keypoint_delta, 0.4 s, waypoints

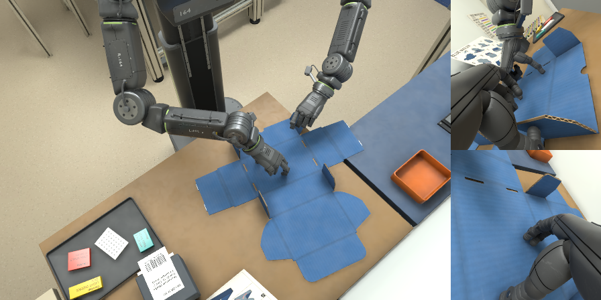R 82 924 438, 1 100 -1, 91 -2 -42, 72, tips 12 -4 104, 20 81 105, 5 81 105, -8 33 55, -18 33 50. L 168 887 558, -24 93 -28, 60 37 70, 29, tips 12 -10 91, 13 -68 91, 5 -37 62, -8 -34 56, -18 -33 50. Base. Camera 938, -5 88 47, 100 6 0

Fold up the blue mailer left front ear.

R499514500502498499494500504t502504501i500500500m501503502l500500499 L455507477498499504497504515t500499500i500500500m500500500r500500500l501500500 B500500500
